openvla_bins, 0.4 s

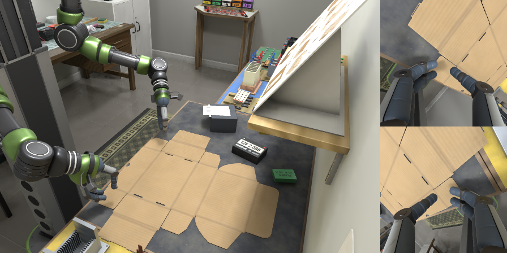R -246 187 818, 29 66 69, -79 57 -21, 23, tips 0 -21 146, 12 20 146, -12 20 146. L -103 1 1100, 6 97 23, 21 21 -96, 24, tips 0 21 146, 12 -20 147, -12 -20 147. Base. Camera 691, 3 -82 -57

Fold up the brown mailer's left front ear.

128 134 133 128 128 128 47 128 128 128 128 128 128 128 128 128 128 135 133 128 128 128 49 128 128 128 128 128 128 128 128 128 128 128 128
